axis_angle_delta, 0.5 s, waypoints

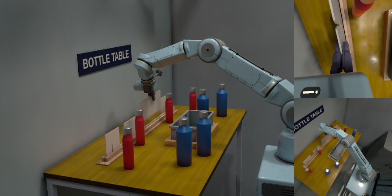R 718 -207 145, 0 -42 -91, -100 0 0, 2. Base. Camera 79 1335 515, 39 -90 -22, -92 -39 -4

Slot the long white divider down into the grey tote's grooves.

position: -2.3 0.6 11.8; rotation: 0.23 0.90 -0.37 0.1; gripper: 0.0
